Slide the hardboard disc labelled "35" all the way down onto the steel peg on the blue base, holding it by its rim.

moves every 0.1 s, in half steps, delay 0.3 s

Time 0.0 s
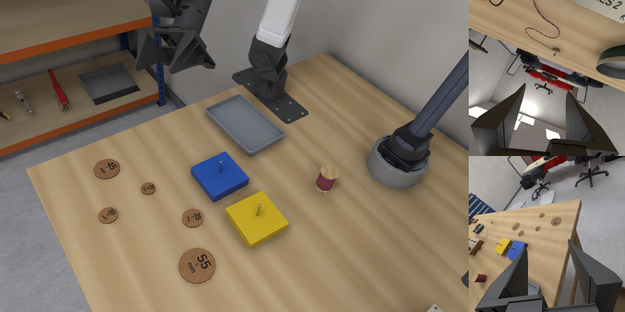C548 R472600386475546415414529541075 L558601244424552461555520419075

hold
R502502496502494506500
R501504489507486515496
R504506479512472529500
R507506470516460541497
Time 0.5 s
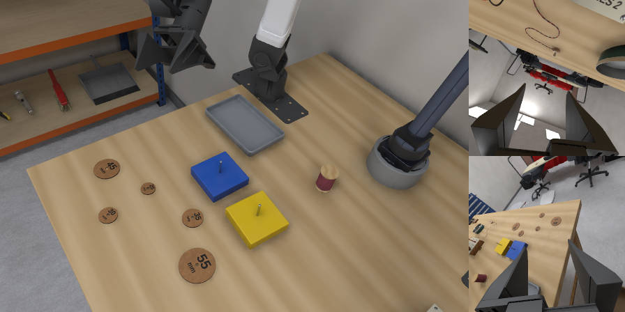C548 R472600386475546415413528540075 L558601244424552461555520419075

R508508461519450551500
R510510454518442559497
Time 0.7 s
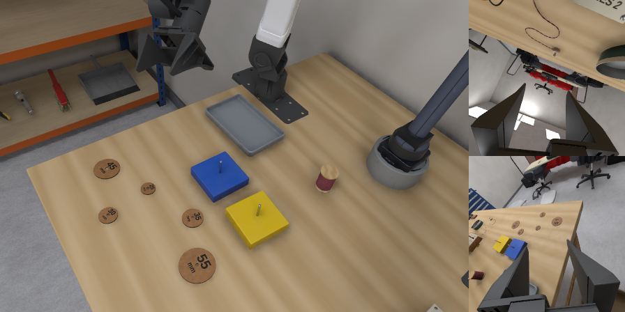C548 R473600384478547414408519534071 L558601244424552461555520419075

R512512450517436565500
R514512449514434565497
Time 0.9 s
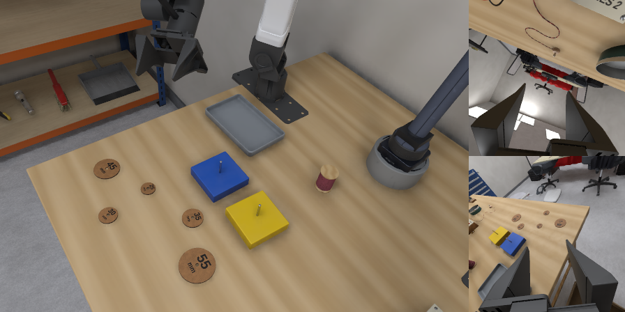C548 R474601380484548414402502520068 L558601244424552461555520419075

R514512449513434566500
R514514446510432565497
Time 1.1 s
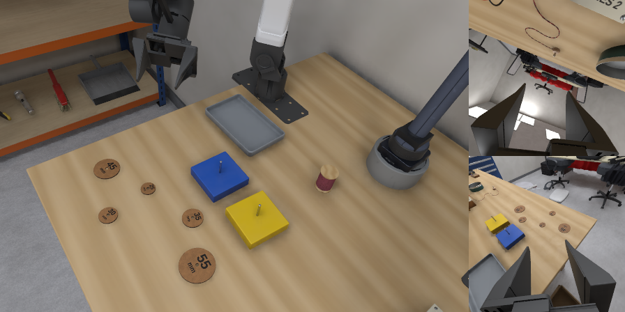C548 R476602375491550414402480498065 L558601244424552461555520419075

R514516446506430566500
R512516447503430566497
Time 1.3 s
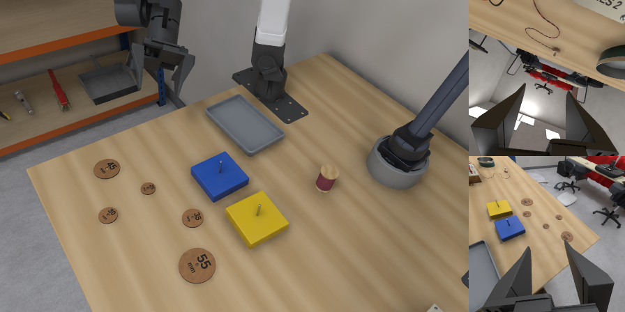C548 R477602370499552415411460477062 L558601244424552461555520419075

R513516452500432563500
R516516452498430562500
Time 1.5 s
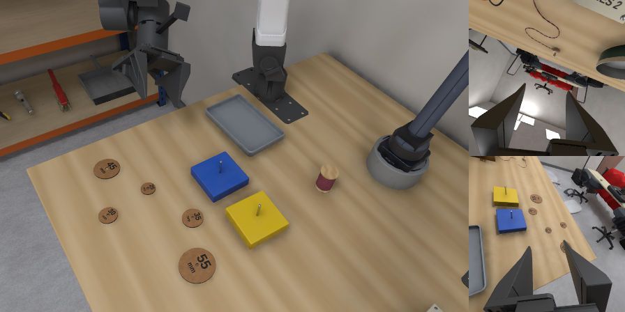C548 R479604365507554416430443457059 L558601244424552461555520419075

R516518452495430562500
R515520451494428560500
